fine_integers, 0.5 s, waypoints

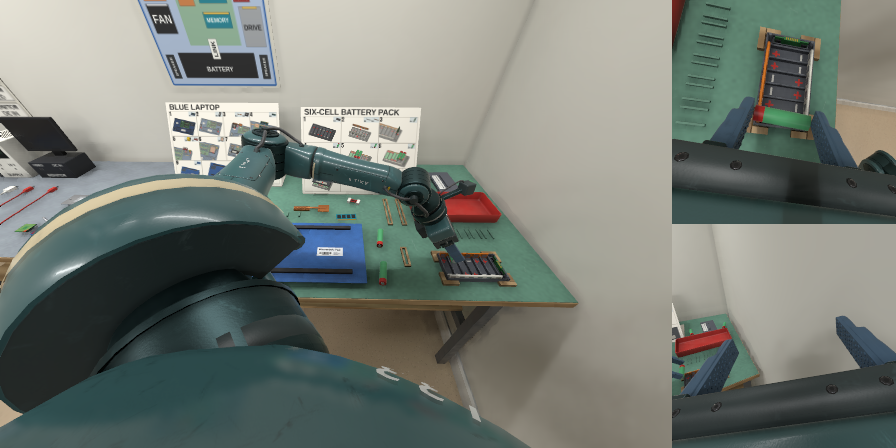R 431 -264 435, 93 35 -11, 37 -89 28, 110. L 530 190 83, 47 -42 -77, -67 -74 -1, 64. Base. Head 53 42. Camera 79 67 489, 44 59 -67, 80 -60 0
43097,-26365,43498,-21820,-7313,-20593,11000,52987,18968,8317,25744,-9878,9216,6407,0,0,0,9259,7376

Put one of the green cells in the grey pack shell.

43091,-26340,43477,-21819,-7314,-20591,11000,52916,18286,6243,25932,-8952,9852,5310,3,-2,-3,9240,7376
